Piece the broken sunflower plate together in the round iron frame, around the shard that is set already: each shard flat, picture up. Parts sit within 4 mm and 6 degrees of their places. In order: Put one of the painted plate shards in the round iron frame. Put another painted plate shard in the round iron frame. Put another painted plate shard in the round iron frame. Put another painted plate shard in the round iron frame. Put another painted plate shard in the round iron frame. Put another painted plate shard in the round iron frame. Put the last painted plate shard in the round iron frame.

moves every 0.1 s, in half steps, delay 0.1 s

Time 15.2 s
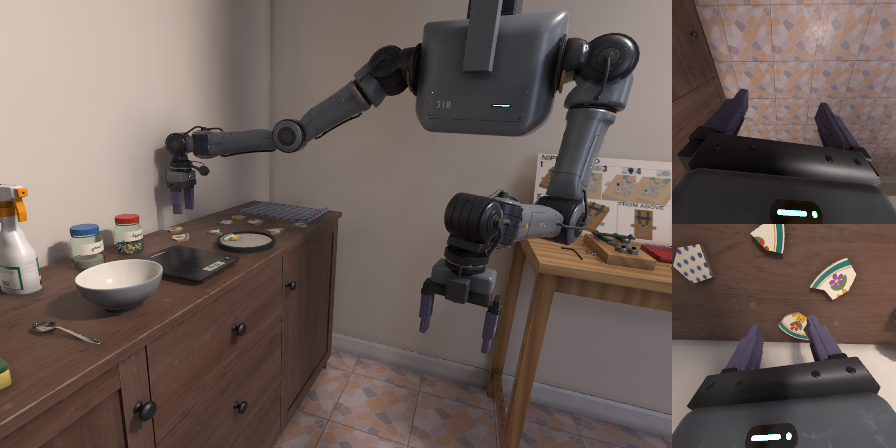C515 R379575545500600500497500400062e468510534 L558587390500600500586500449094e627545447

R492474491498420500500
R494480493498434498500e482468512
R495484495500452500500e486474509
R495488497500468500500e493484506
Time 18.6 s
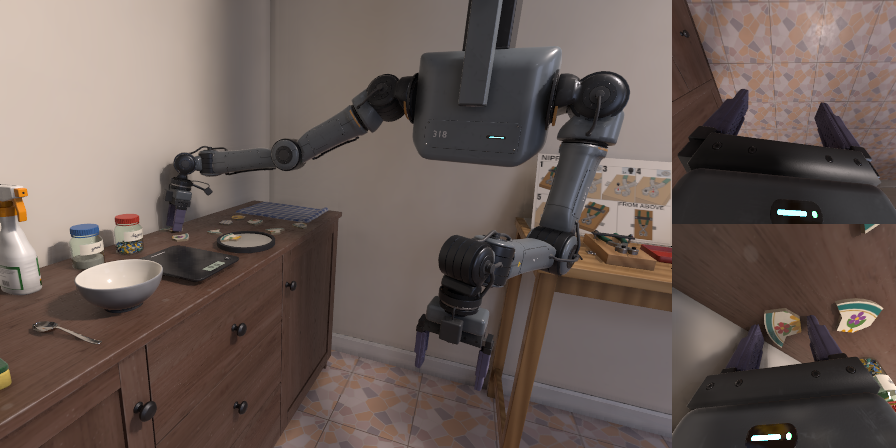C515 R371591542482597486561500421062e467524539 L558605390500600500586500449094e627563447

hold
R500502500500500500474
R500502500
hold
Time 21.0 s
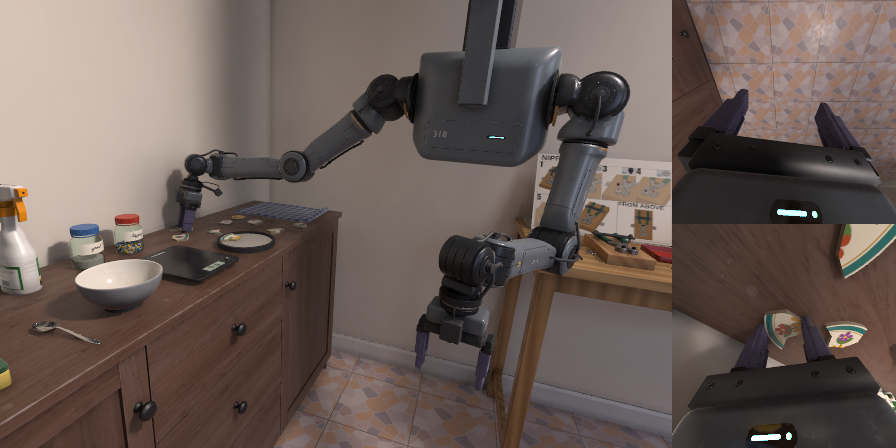C515 R378591544482597486561500421046e473533539 L558605390500600500586500449094e627563447

R500500500500500500500
hold
hold
R500494500
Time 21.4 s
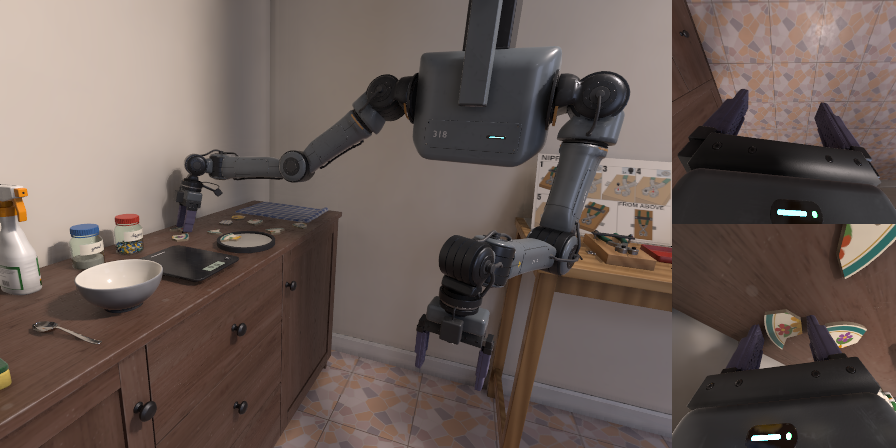C515 R379591544482597486562500421061e473533539 L558605390500600500586500449094e627563447

R500486500
R500482498503500495500
R498484498508500490500
R498488500513500485500
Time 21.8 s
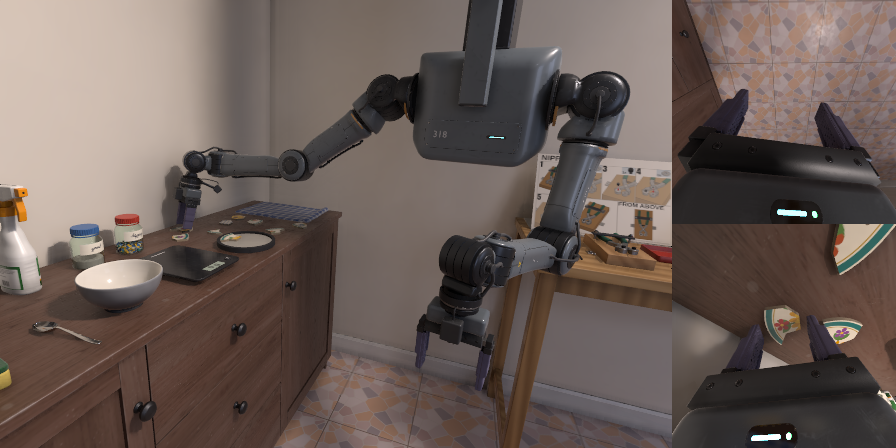C515 R379589544485598488562500421061e472533538 L558605390500600500586500449094e627563447

R500492500515500483500
R500496500513500483500
R500500502509500486500
R500500502507500493500
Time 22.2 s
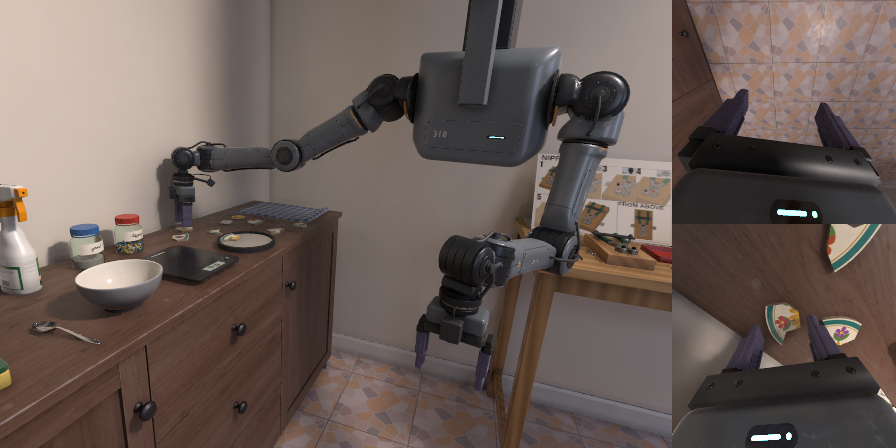C515 R378587544498600497562500421061e467525538 L558605390500600500586500449094e627563447

R500500502504500497500
hold
hold
hold
R500506498
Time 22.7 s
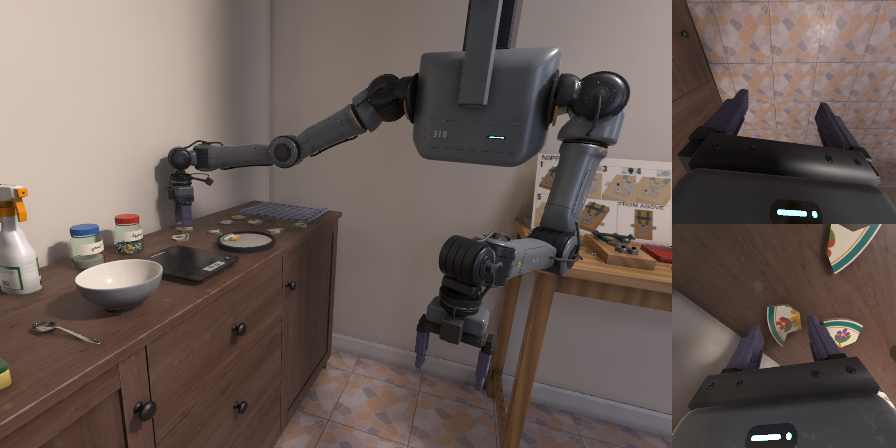C515 R378587545500600500562500422061e465522538 L558605390500600500586500449094e627563447

R502512498
R502516500
R500516500
R500512500
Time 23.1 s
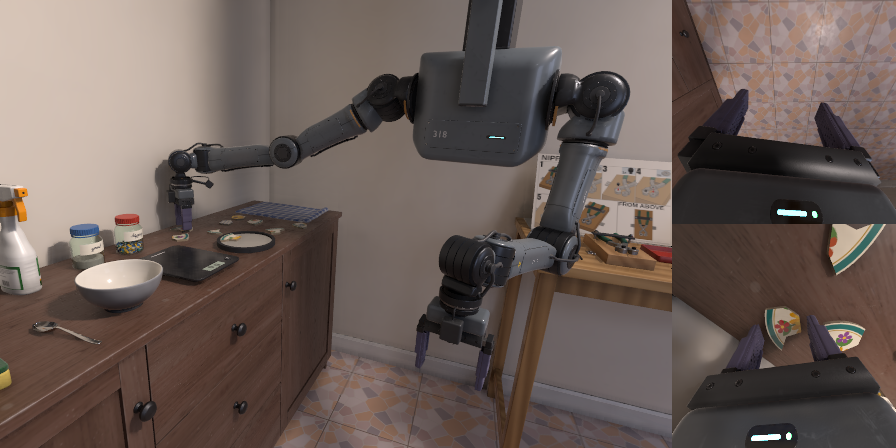C515 R379590544500600500562500421061e465522538 L558605390500600500586500449094e627563447

R500506500
R500504500
hold
hold
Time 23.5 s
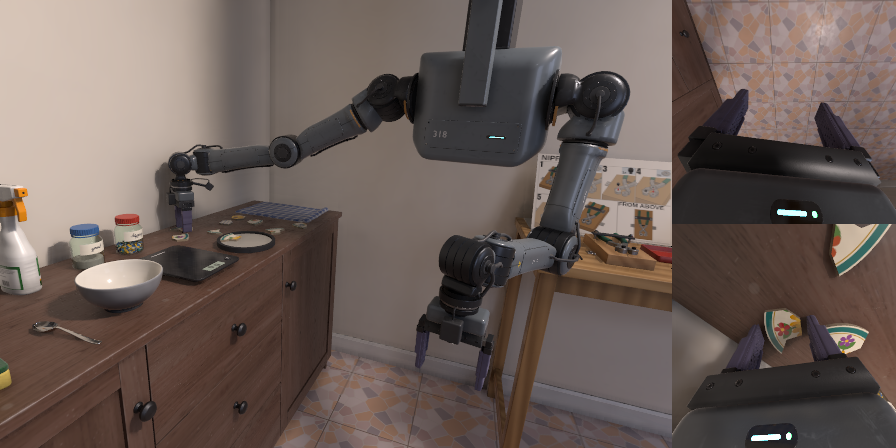C515 R379591544500600500562500422061e465522539 L558605390500600500586500449094e627563447

R500500500500500500474
R500500500
hold
hold
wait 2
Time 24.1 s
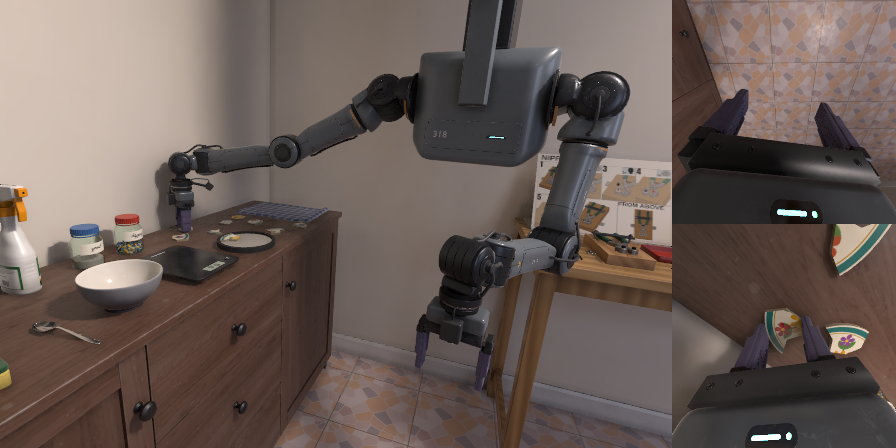C515 R379591544500600500562500422046e465522539 L558605390500600500586500449094e627563447

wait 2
R500496500 L500498500
R500488500e500488498 L500488500e500488500
R500476500e500472498 L500474500e500474500
R498462500e500462500 L498464500e500462500
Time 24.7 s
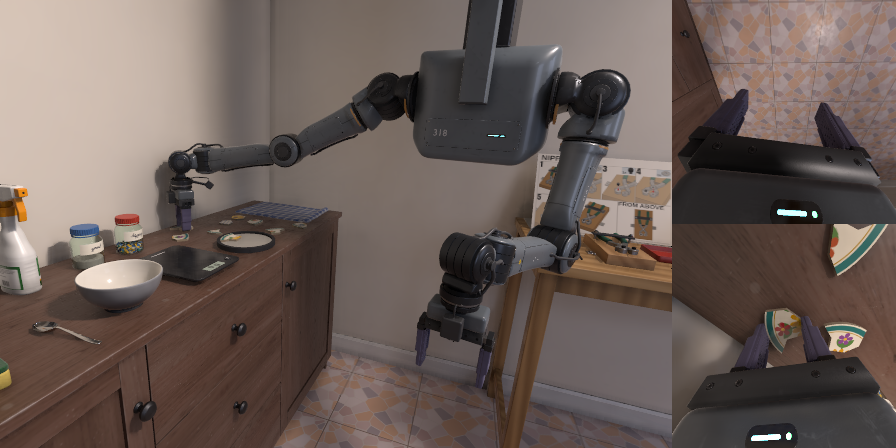C515 R379589544500600500562500422046e465521538 L558603390500600500586500449094e627562447

R498452500e500460500 L500454500e500460500
R500448500e500460500 L500448500e500460500
R502454500e500462500 L500454500e500460500
R502460500e500460500 L500460500e500460500
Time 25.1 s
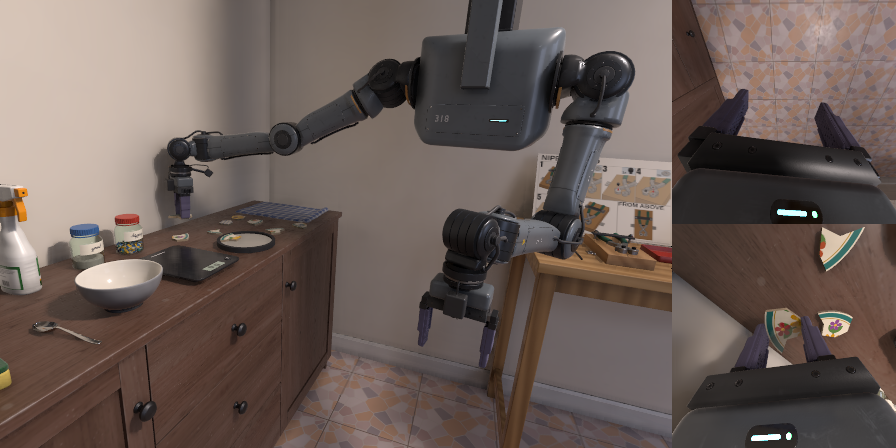C515 R378579544500600500562500421046e465512538 L558593390500600500586500449094e627553447

R500462500e500460498 L500462500e500460500
R500460500e500460498 L500462500e500460500
R500460500e500458500 L500460500e500460500
R500462500e500458500 L500462500e500460500
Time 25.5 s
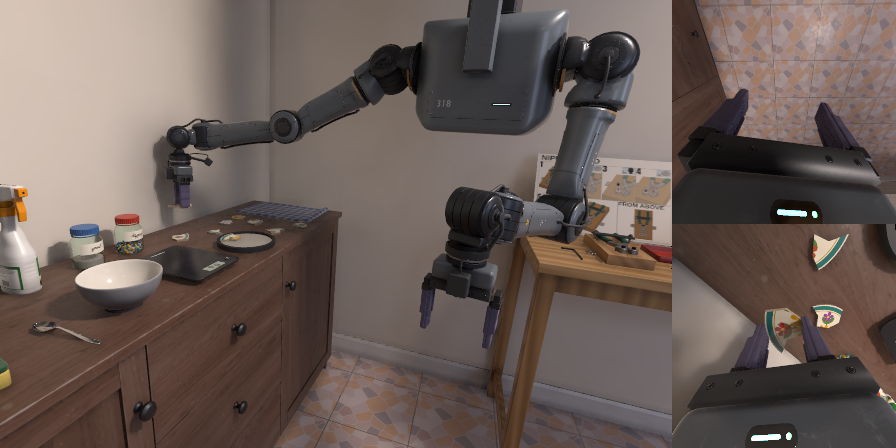C515 R379570544500600500562500422046e465503538 L558584390500600500586500449094e627544447

R500460500e500458498 L500460500e500460500
R500460500e500460498 L500460500e500460500
R500460500e500460500 L500460500e500460500
R500460500e500460500 L500460500e500460500
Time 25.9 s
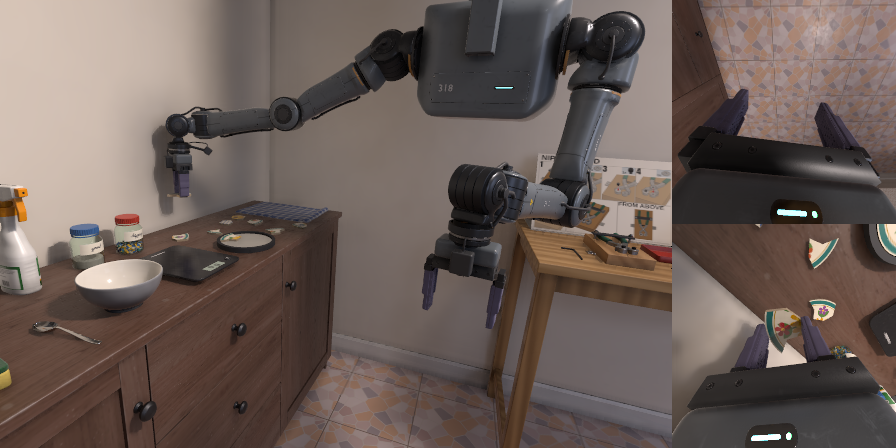C515 R379561544500600500562500422046e465494538 L558575390500600500586500449094e627535447

R500464500e500458500 L500466500e500460502
R500474500e498460500 L500476500e502464502
Le502480502
hold
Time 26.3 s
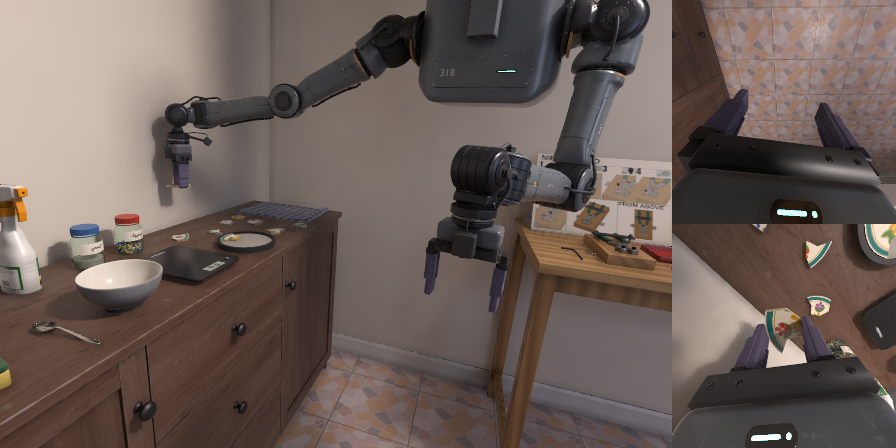C515 R379554544500600500562500422046e465485539 L558568390500600500586500449094e627526447

hold
L500496500
hold
hold
